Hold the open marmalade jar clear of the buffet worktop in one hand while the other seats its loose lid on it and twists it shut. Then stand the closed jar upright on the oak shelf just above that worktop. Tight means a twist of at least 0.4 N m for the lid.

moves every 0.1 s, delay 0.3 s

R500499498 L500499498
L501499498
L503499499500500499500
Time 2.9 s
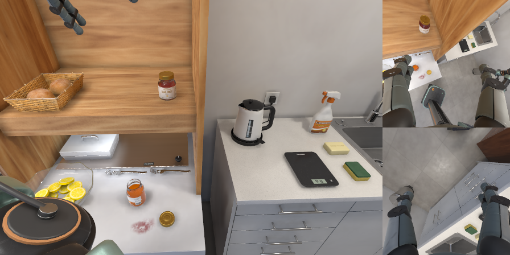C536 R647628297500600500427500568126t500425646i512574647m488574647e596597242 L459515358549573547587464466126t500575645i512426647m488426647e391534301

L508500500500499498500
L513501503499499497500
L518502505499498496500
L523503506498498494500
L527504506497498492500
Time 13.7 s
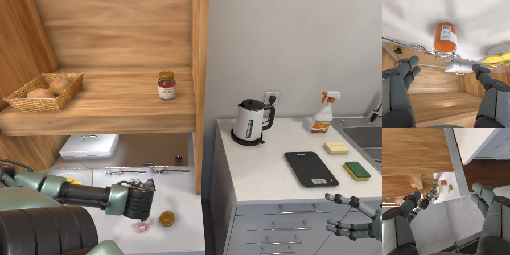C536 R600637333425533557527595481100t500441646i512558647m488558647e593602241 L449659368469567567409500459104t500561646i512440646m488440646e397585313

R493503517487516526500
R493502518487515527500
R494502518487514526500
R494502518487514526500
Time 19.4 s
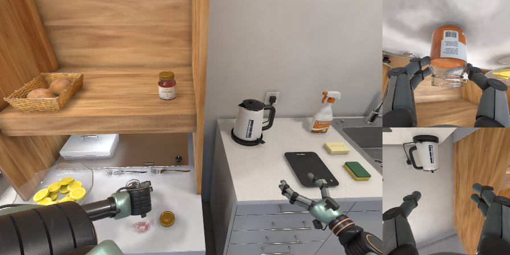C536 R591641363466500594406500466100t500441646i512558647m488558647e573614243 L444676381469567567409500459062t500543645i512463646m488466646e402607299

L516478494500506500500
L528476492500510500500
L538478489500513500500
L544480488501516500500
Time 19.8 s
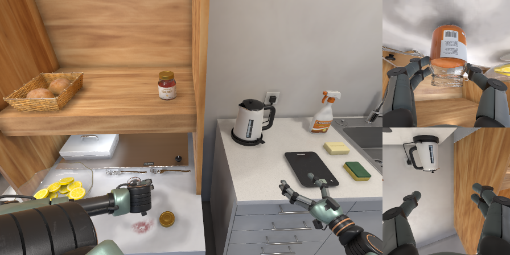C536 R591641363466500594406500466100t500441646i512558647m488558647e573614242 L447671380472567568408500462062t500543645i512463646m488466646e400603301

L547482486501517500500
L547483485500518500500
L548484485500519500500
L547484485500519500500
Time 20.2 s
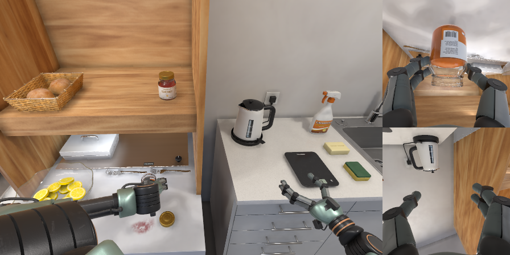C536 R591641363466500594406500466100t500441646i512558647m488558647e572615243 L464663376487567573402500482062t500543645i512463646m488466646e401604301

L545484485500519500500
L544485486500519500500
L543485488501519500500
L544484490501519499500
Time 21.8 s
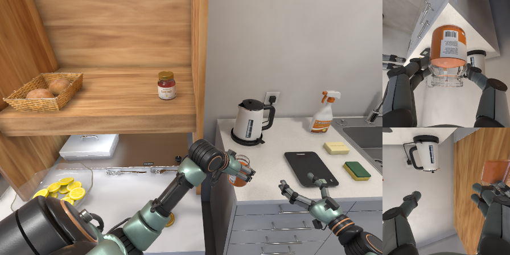C536 R591641363466500594406500466100t500441646i512558647m488558647e572615243 L547635375559567544440500580062t500543645i512463646m488466646e457634301

L537485509501518500500
L534487506500519500500
L528492501500518499500
L523495497500518499500
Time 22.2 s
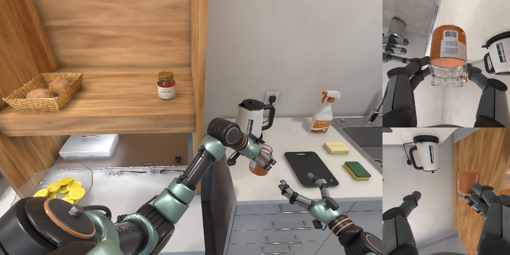C536 R590641363466500594406500466100t500441646i512558647m488558647e571615242 L566628381569567526464500593062t500543645i512463646m488466646e475627312

L519497493500518500500
L516499489501518500500
L514501484501517500500
L512502480500514500500
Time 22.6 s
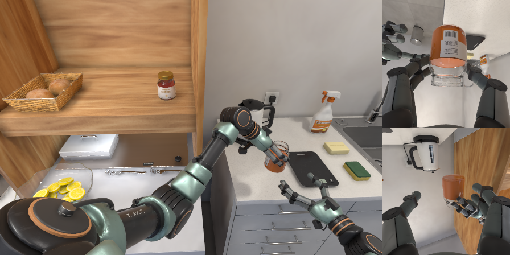C536 R590641363466500594406500466100t500441646i512558647m488558647e571615242 L578626381574567505492501600062t500543645i512463646m488466646e486617320

L512501475500511500500
L511501469500506500500
L511500467500503500500
L511500465
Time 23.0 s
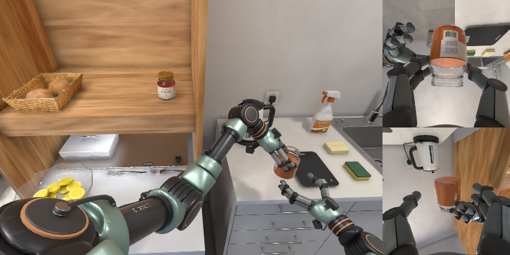C536 R590641363466500594406500466100t500441646i512558647m488558647e571615242 L584628374573567488516501599062t500543645i512463646m488466646e492612322

L510499468
L509499472
L507499478
L505499484
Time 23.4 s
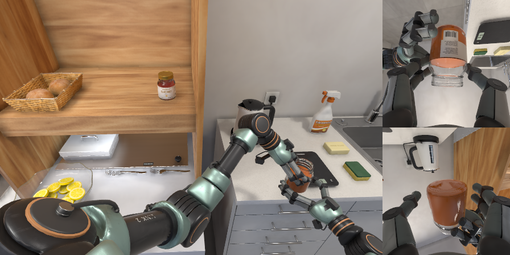C536 R590641363466500594406500466100t500441646i512558647m488558647e571615242 L590629361573567485520500598062t500543645i512463646m488466646e496616315

L502499489
L501498492
L500498495
hold
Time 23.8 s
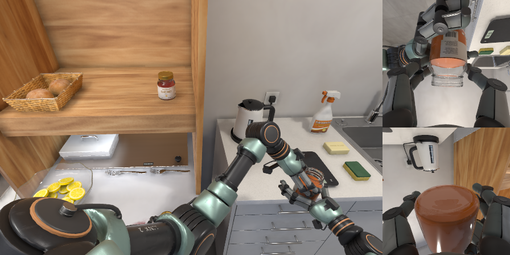C536 R590641363466500594406500466100t500441646i512558647m488558647e571615242 L593630353573567485520501598062t500543645i512463646m488466646e499620308

hold
Rt500512500i500491500m500491500
Rt500524501i500481501m500481501
Rt500522502i500484502m500484502
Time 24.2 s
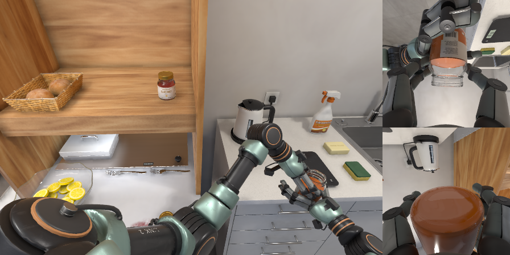C536 R590641363466500594406500466100t500441646i512558647m488558647e571615242 L593630351572567485520501598062t500543645i512463646m488466646e499620306

Rt500526497i500482499m500482499
Rt500528492i500482498m500482498
Rt500527490i500482497m500482497
Rt500525487i500483496m500483496
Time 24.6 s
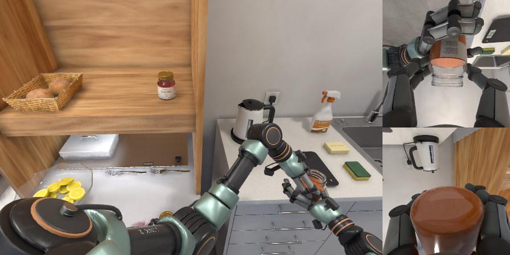C536 R590641363466500594406500466063t500462647i512542648m488542648e571615242 L593630351572567485520501598062t500543645i512463646m488466646e499620306

Rt500523485i500483495m500483495
Rt500523484i500483494m500483494
Rt500522484i500484494m500484494 L499497498501500499500
Rt500522484i500484493m500484493
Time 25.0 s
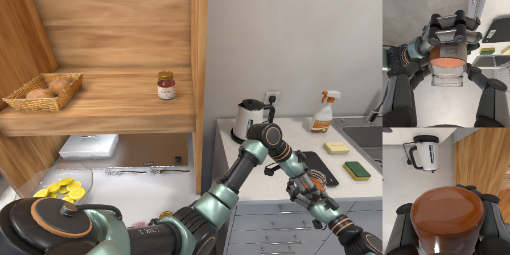C536 R590641363466500594406500466020t500486639i512523644m488523644e571615242 L593630351572567484520501598062t500543645i512463646m488465646e499620306

Ri500485493m500485493
Ri500485492m500485492 L499498499
hold
Lt500486498i500512498m500511498
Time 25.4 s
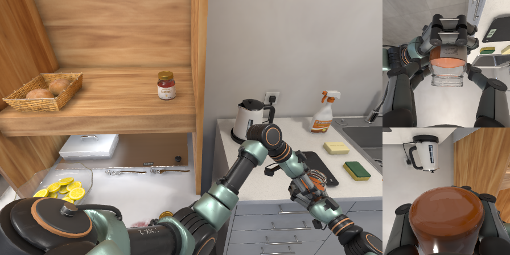C536 R590641363466500594406500466010t500486637i512512639m488513639e571615243 L593630351573567485520500598062t500543645i512463646m488465646e499620306

Lt500501500i500501500m500501500
L498498499t500501500i500499500m500499500
Lt500502500i500497500m500497500
Lt500503500i500497500m500496500
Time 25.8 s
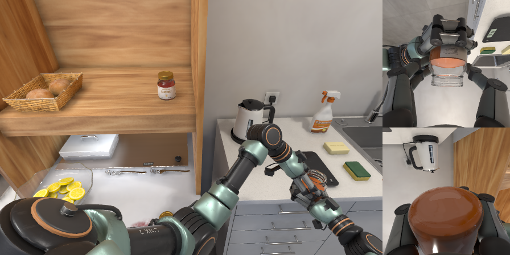C536 R590641363466500594406500466002t500488635i512507635m488508635e571615243 L593630351573567484521500598063t500544645i512463646m488465646e499620306

Lt500507500i500491500m500488500
L499500498i500490500
Lt500502500i500493500
hold
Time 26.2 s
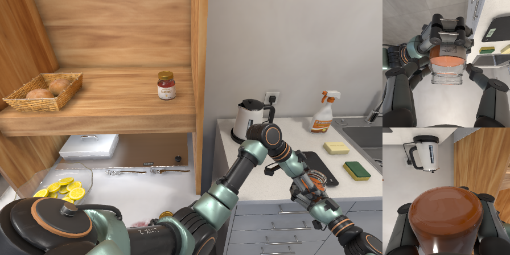C536 R590642362466500594406500466000t500491634i512507635m488508635e571615242 L593629351573567485520500598070t500547645i512459647m488461647e499620306

hold
L499497498500500502500m500499500
L499495498501500505500
L499491499502500509500
L498487499503500514500
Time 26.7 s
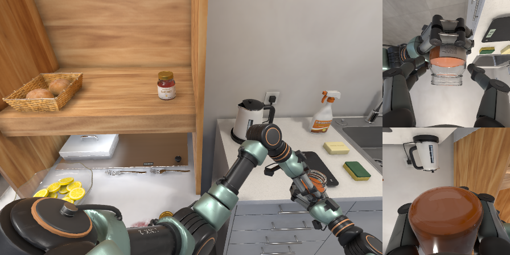C536 R590641362466499594406500466000t500491634i512507635m488508635e571615242 L593630351573567485520500598082t500551645i512451647m488452647e499620306

L498483499504500518500
L498482499504500521500
L497481499505500522500
L497481499505500522500
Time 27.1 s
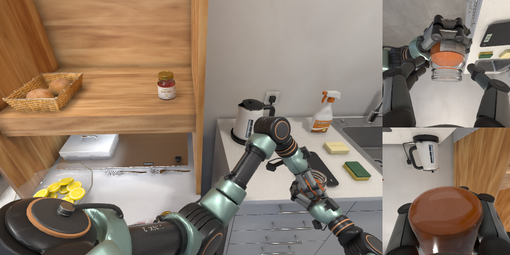C536 R590641362466499594406500466000t500491634i512507635m488508635e571615242 L593627351564576487520500598082t500550645i512451647m488451647e505616307

L497481499504500521500
L497482499504500520500
L497486499504500516500
L498490499503500511500
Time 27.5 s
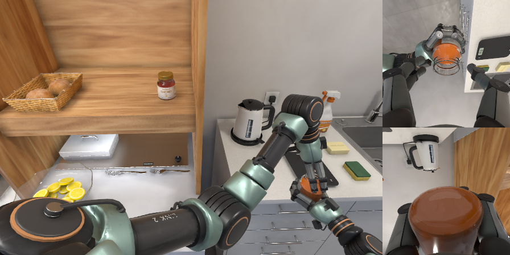C536 R590641363466499594406500466000t500491634i512507635m488508635e571615242 L591620352536593493520500598082t500550645i512451647m488451647e517602309

L498495499501500506500
hold
hold
L499498498501500500500
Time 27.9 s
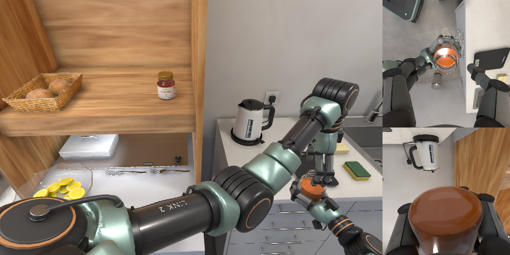C536 R590641363466499594406500466000t500491634i512507635m488508635e571615242 L590614352512599497520500598082t500550645i512451647m488451647e524588310

L499498498
L499497500500499499500t500503500i500497500m500497500
L498495504500496497500
L497490510499491493500i500497500m500497500
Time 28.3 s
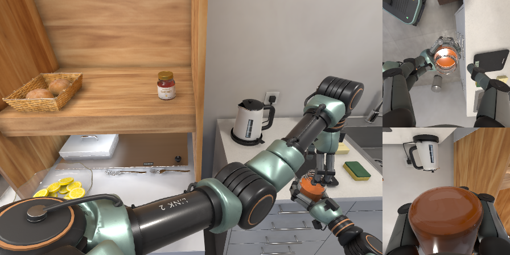C536 R590641362466499594406500466000t500491634i512507635m488508635e571615242 L590614352510599498520500598082t500550645i512451647m488451647e525587310

L496486516498485489500
L493483522498480486500
L490481526497475483500
L485484526495473483500
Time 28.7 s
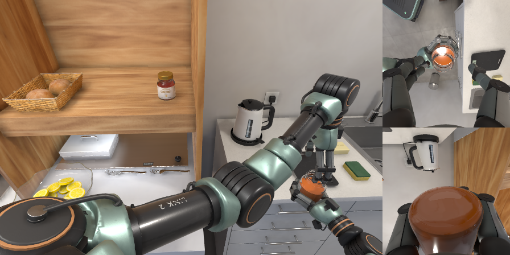C536 R590641363466499594406500466000t500491634i512507635m488508635e571615242 L590612355515599498513500599087t500553645i512449647m488449647e523587311

L478490524493471485500
L470501519492471488500
L464513514491471491500
L459523508490472494500
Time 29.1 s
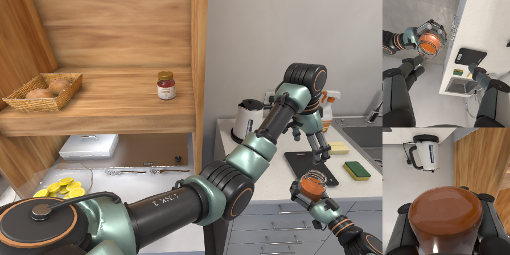C536 R590641362466499594406500466000t500491634i512507635m488508635e571615242 L587605366538593503478506597088t500553645i512448647m488448647e516593318

L454532503489472498500
L453536497489474501500
L454537493490476502500
L453539489490477503500
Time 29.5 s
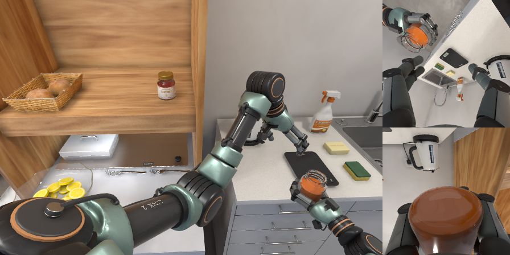C536 R590641362466499594406500466000t500491634i512507635m488508635e571615242 L572610373548587510441524577088t500553645i512448647m488448647e501607321

L453538486490477504500
L453535485490476505500
L452533484490475505500
L451532483490473504500
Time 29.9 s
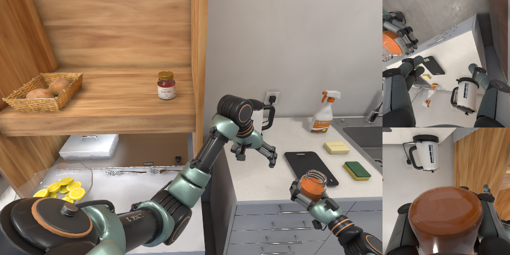C536 R590641362466499594406500466000t500491634i512507635m488508635e571615242 L552627372542590513417532546088t500553645i512448647m488448647e483621317

L451531482490471504500
L452529484490470504500
L453528486490469503500
L453528489490467504500
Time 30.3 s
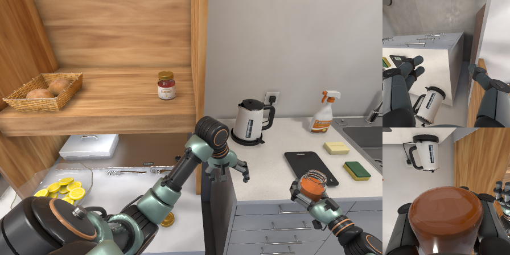C536 R590641362466499594406500466000t500491634i512507635m488508635e571615242 L530643365531594513405530506088t500553645i512448647m488448647e461629312

L453528492490468505500
L452528495491468505500
L450529496491468506500
L453525497493471507500
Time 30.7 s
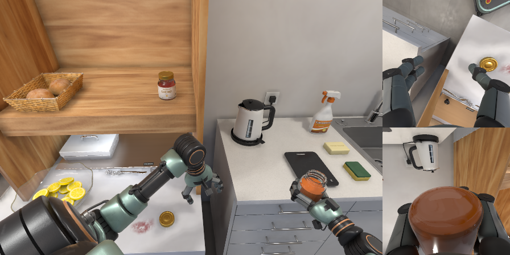C536 R591641363466499594406500466000t500491634i512507635m488508635e572615243 L510656360520598510412522458088t500553645i512448647m488448647e438627309

L456522498494474507500
L466516499496480506500
L478509499497487504500
L488504498499493502500
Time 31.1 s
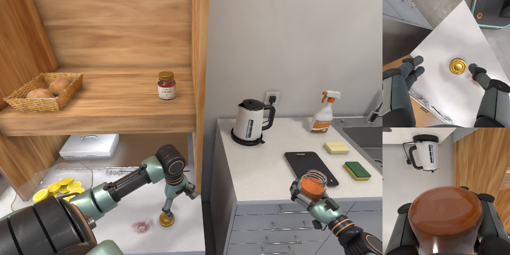C536 R591641363466499594406500466000t500491634i512507635m488508635e572615242 L489669358507600504440507421088t500553645i512448647m488448647e420617310

hold
hold
hold
hold
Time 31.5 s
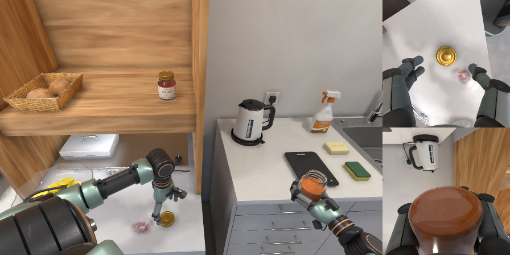C536 R591641363466499594406500466000t500491634i512507635m488508635e572615242 L478674359500600500459500409088t500553645i512448647m488448647e413611311

hold
L499505499t500494500i500505500m500505500
L499512499
L500521498m500505500
L500526498m500502500
L500524498t500490500i500507500m500507500
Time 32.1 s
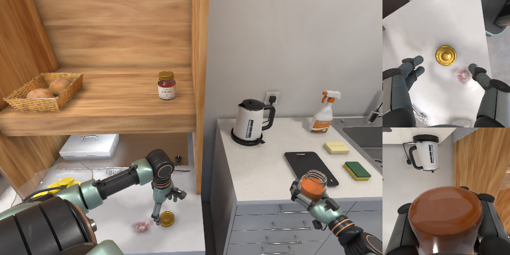C536 R591641363466499594406500466000t500491634i512507635m488508635e572615243 L477675359500600500459500409086t500552645i512449647m488449647e414612310

L499518498t500502500i500501500m500501500
L499511498t500494500i500507500m500507500
L499506498t500504500i500498500m500498500
hold
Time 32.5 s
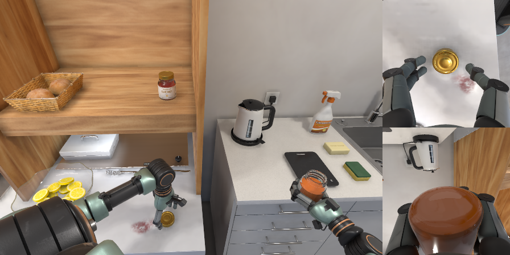C536 R591641363466499594406500466000t500491634i512507635m488508635e572615243 L477686359500600500459500409074t500546645i512454647m488454647e418619305

hold
hold
hold
Lt500495500i500504500m500504500
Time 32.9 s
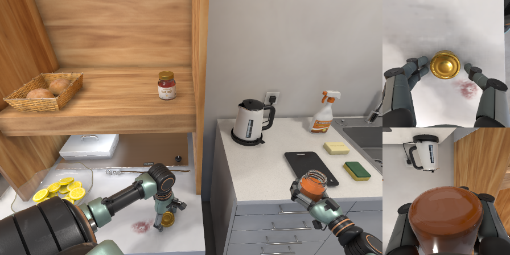C536 R591641363466499594406500466000t500491634i512507635m488508635e572615243 L477690359500600500459500409072t500545645i512456647m488456647e420621303

Lt500488500i500512500m500512500
Lt500488500m500512500
Lt500488500i500512500m500512500
Lt500499500i500501500m500501500
Lt500489498i500507499m500507499
Lt500479495i500515497m500515497
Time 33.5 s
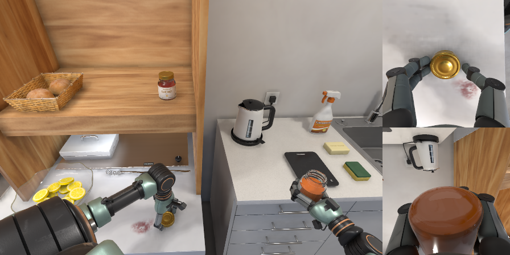C536 R591641363466499594406500466000t500491634i512507635m488508635e572615243 L477690359500600500459500409057t500538645i512463647m488463647e420621303

Lt500474492i500520495m500520495
hold
Lt500473492i500523495m500523495
Lt500474492
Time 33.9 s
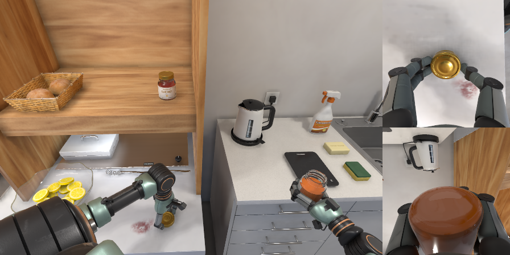C536 R591641363466499594406500466000t500491634i512507635m488508635e572615243 L477689359500600500459500409053t500535645i512465647m488465647e420621303

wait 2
L500495499
L501490499
L505484499500498500500
L512479500500495499500
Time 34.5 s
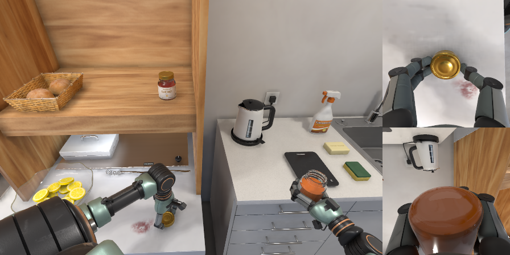C536 R591641363466499594406500466000t500491634i512507635m488508635e572615243 L477689358500600500459500409052t500534645i512465647m488465647e420621303

L523475501500490497500
L535473502500486495500
L544474503499482494500
L550474504498479493500
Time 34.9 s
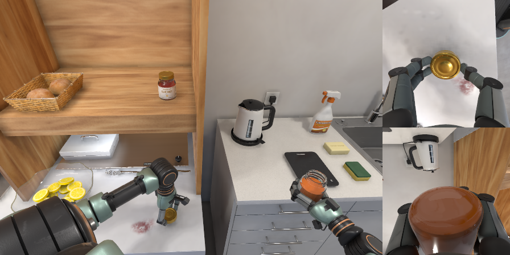C536 R591641363466499594406500466000t500491634i512507635m488508635e572615243 L481682359501600500464501407052t500534645i512465647m488465647e420620305

L551474503497478493500
L551474502497477494500
L552474503497476494500
L552475504496476494500
